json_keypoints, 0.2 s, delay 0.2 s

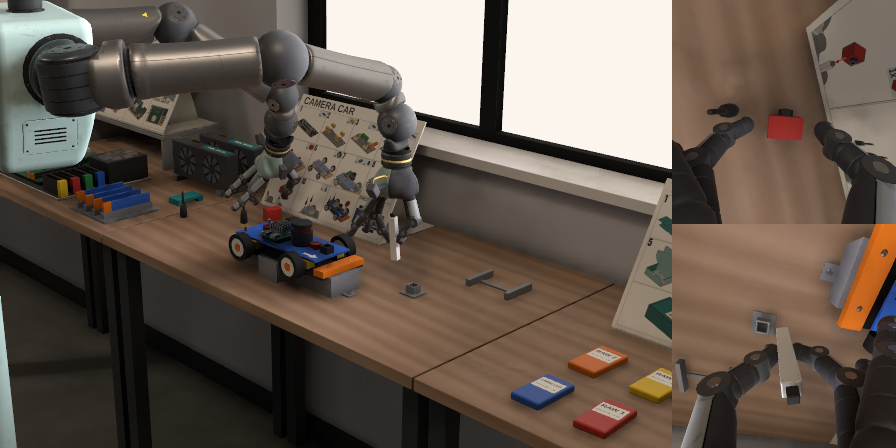R 680 -287 902, 0 -1 -100, -52 85 -1, 7, tips 0 -12 144, 23 89 140, 0 13 146, -23 79 145. L 646 240 842, 6 42 -90, 100 -4 5, 57, tips 0 38 145, 23 -102 129, 0 -36 146, -23 -101 131. Base. Camera -363 -1998 1623, 44 83 -33, 88 -47 0
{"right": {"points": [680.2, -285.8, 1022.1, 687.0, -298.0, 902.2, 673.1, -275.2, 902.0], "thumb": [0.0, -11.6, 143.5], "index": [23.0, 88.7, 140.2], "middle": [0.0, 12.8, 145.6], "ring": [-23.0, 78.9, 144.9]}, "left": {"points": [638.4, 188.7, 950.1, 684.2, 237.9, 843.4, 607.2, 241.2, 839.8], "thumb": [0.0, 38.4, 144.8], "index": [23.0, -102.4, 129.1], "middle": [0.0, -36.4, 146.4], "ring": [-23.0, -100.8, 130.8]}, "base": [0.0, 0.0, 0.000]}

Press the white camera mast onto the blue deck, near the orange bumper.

{"right": {"points": [645.6, -252.9, 1038.9, 650.6, -258.8, 918.8, 634.0, -247.7, 919.2], "thumb": [0.0, 17.9, 125.9], "index": [23.0, 89.5, 139.9], "middle": [0.0, -31.5, 113.3], "ring": [-23.0, 78.1, 145.2]}, "left": {"points": [639.0, 189.2, 949.4, 685.0, 238.3, 842.8, 607.6, 241.7, 839.1], "thumb": [0.0, 38.2, 144.8], "index": [23.0, -101.9, 129.6], "middle": [0.0, -36.2, 146.4], "ring": [-23.0, -102.5, 129.3]}, "base": [-0.1, 0.0, 0.000]}
